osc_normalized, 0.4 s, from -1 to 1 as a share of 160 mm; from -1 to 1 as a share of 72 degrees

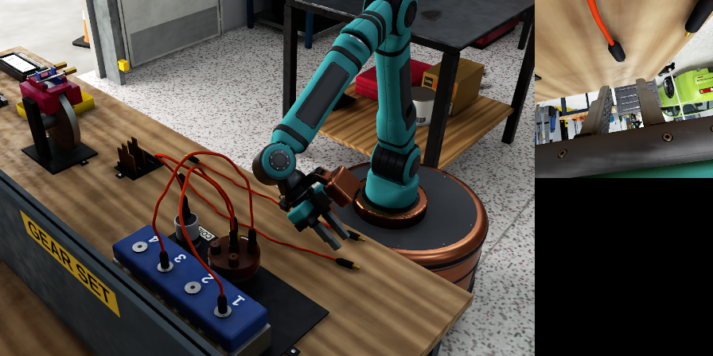R 555 496 72, -45 62 -64, -82 -57 2, 30. Camera 1065 1336 929, -30 -76 -58, -93 38 -1

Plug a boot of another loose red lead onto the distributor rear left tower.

[-0.034, 0.034, -0.055, 0.006, -0.005, 0.023, 0.45]
